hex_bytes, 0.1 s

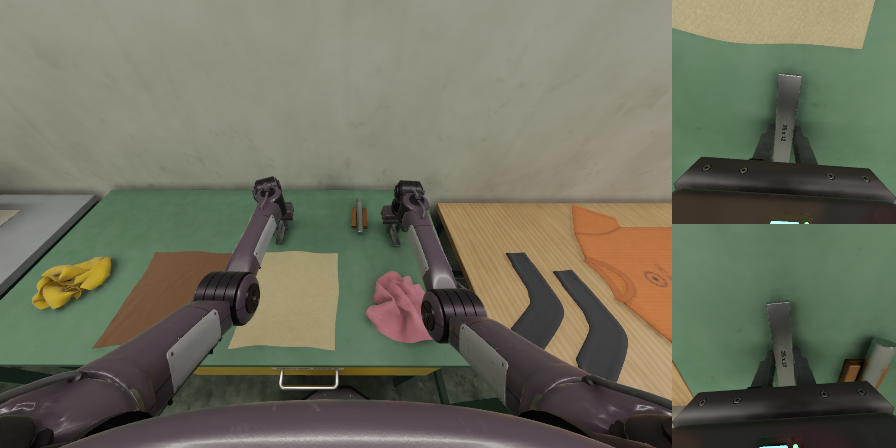R 212 646 535, -1 99 13, -100 0 -6, 25. L -205 647 550, 0 99 14, -100 0 -1, 25. Base. Head 0 49. Camera 1543, 0 76 66, 100 0 0

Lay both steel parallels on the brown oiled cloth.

80C805767800800800D5F80A7FC78C800800800D68800800800800800
